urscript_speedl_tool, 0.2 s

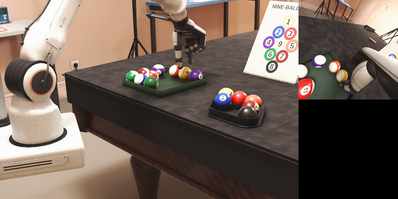R 127 449 1801, -1 100 0, 51 1 86, 39, tips 21 24 177, 21 108 178, 9 62 105, -14 57 94, -30 56 84. Camera 534, -1 32 95, 100 5 0

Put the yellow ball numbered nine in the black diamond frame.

speedl(in_tool([-0.001, 0.002, 0.084, 0.00, 0.00, 0.00]), a=5)
rq_move(180)
set_thumb([0.000, 0.000, 0.000])
set_index([0.000, 0.000, 0.000])
set_middle([0.000, 0.000, 0.000])
set_ring([0.000, 0.000, 0.000])
set_little([0.000, 0.000, 0.000])
